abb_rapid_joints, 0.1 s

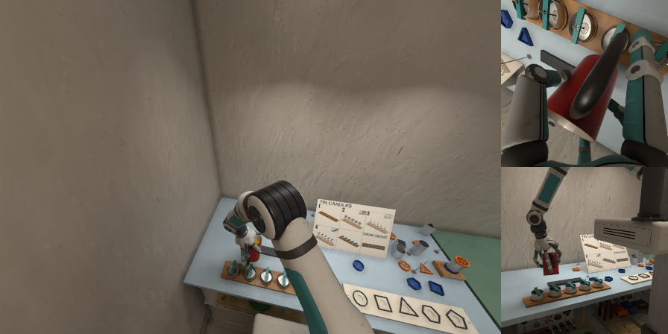R joints -43 47 103 -31 41 13, 480 283 1010, 15 -32 -94, 58 80 -18, 77, tips 0 -46 146, 99 -33 140, 27 38 146, -28 39 146, -89 -29 145. Torso joints 893. Base. Camera 29 207 1854, 79 15 -59, 19 -98 0
MoveAbsJ [-43.4,46.5,102.8,-30.7,41.3,12.7], vmax, fine, tool0;
g_MoveTo 77.2;
Set_thumb [0.0,-46.1,146.2];
Set_index [99.4,-32.6,140.3];
Set_middle [26.7,37.6,146.2];
Set_ring [-27.5,38.8,146.4];
Set_little [-89.5,-29.0,145.4];
Set_torso [892.7];
Set_base [0.0,0.0,0.0];

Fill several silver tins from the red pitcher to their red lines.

MoveAbsJ [-47.1,44.5,103.5,-24.2,44.1,8.9], vmax, fine, tool0;
g_MoveTo 62.3;
Set_thumb [0.0,-19.5,137.3];
Set_index [100.4,-32.6,139.8];
Set_middle [14.7,17.7,139.2];
Set_ring [-15.3,17.0,139.4];
Set_little [-89.2,-28.9,145.5];
Set_base [-0.1,0.0,0.0];
